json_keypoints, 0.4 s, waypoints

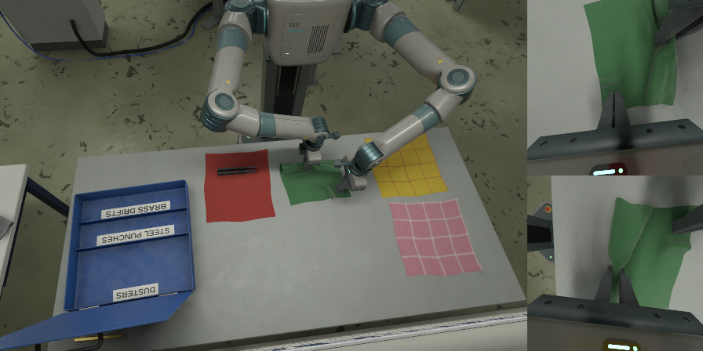R 504 -22 895, 0 1 -100, 100 0 0, 14. L 617 93 895, 0 -14 -99, -100 -4 1, 2. Base. Camera 1103 -310 2045, -45 9 -89, 12 99 4
{"right": {"points": [503.8, -22.3, 1014.6, 486.8, -21.7, 894.6, 520.9, -21.8, 894.6]}, "left": {"points": [617.9, 109.8, 1013.4, 606.4, 92.7, 894.7, 628.3, 93.6, 894.5]}, "base": [0.0, 0.0, 0.000]}

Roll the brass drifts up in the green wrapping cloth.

{"right": {"points": [503.4, -21.3, 1013.9, 488.2, -21.0, 893.9, 518.4, -21.1, 893.9]}, "left": {"points": [631.2, 103.8, 1011.5, 617.8, 87.6, 892.6, 643.8, 87.5, 892.6]}, "base": [0.1, 0.3, 0.000]}
